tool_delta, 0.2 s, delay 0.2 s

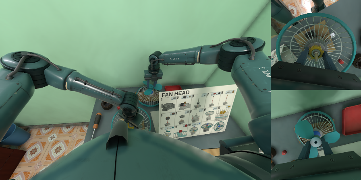R 112 455 457, 1 100 0, 100 -1 8, 37. L -21 483 187, 0 100 0, -82 0 58, 48. Base. Head -8 48. Camera 1367, 0 74 67, 100 0 0

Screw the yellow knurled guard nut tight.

R500500498500500500464 L500500500500500508490 B500500500
